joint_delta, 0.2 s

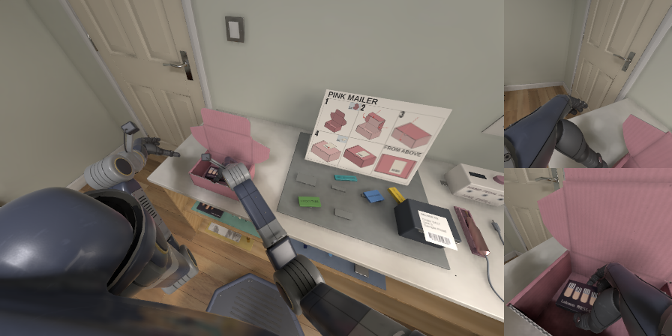R joints -56 43 2 58 -11 -54 61, 456 323 32, -7 55 -83, 99 12 0, 36, tips 16 11 124, 15 79 125, 6 45 62, -10 43 56, -22 41 51. L joints 61 13 -1 124 27 -82 44, 397 483 172, 76 -20 -62, -26 -97 0, 96, tips 15 12 123, 21 -106 124, 4 -106 125, -13 -107 122, -28 -104 102. Torso joints 511. Base. Head 22 50. Camera 104 31 587, 59 24 -77, 38 -93 0

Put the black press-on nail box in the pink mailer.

R501492499487497521505485t500503500i500497500m500500500r500500500l501499500
